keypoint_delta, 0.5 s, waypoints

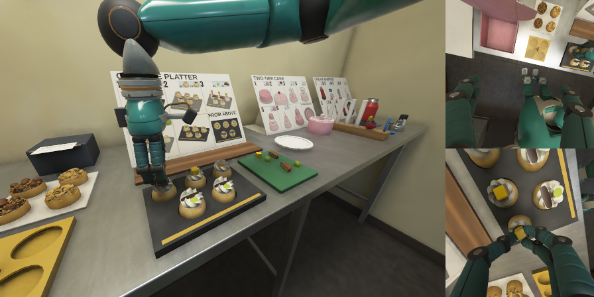R -128 170 253, 0 100 -1, 19 -1 -98, 7, tips 0 -12 145, 12 14 147, -12 10 146. L -341 -178 -16, 1 100 0, 77 -1 63, 126, tips 0 75 145, 12 -74 147, -12 -74 147. Base. Head -39 24. Camera 234, 0 41 91, 100 0 0

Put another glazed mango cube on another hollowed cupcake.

R500500500500500505501500496t500497500i500502500m500503500 L500500500 B500500500
